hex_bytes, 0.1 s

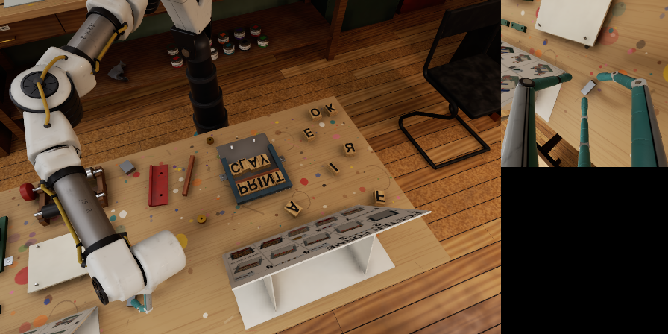R -320 778 160, -51 86 1, 85 50 17, 59, tips 0 -36 200, 31 18 199, -31 18 199. Base. Camera 839, -2 84 54, 100 3 0

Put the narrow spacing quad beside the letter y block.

7F37F580A811807823A93800800800800800800800800800800800800
